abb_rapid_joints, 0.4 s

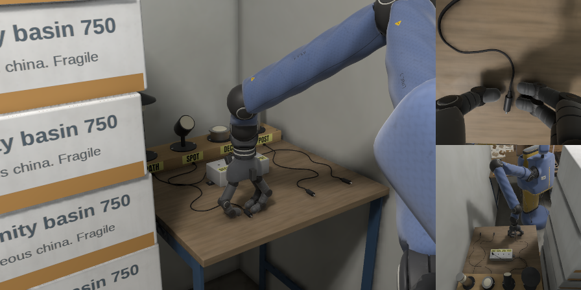R joints -14 128 -19 101 -48 29 -123, 559 -780 2, 0 0 -100, -58 -81 0, 27, tips 0 -25 158, 15 24 160, -15 24 160. Torso joints 501. Base. Camera 160 318 671, 37 -85 -37, -92 -39 -2
MoveAbsJ [-14.1,128.2,-19.1,101.5,-47.5,29.2,-123.2], vmax, fine, tool0;
g_MoveTo 26.9;
Set_thumb [0.0,-25.4,158.4];
Set_index [15.2,24.1,159.7];
Set_middle [-15.2,24.0,159.8];
Set_torso [500.8];
Set_base [0.0,0.0,0.0];

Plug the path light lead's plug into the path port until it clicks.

MoveAbsJ [-14.3,128.0,-19.1,101.5,-47.5,29.1,-123.1], vmax, fine, tool0;
g_MoveTo 15.4;
Set_thumb [0.0,-19.9,159.2];
Set_index [15.2,16.9,160.5];
Set_middle [-15.2,16.8,160.6];
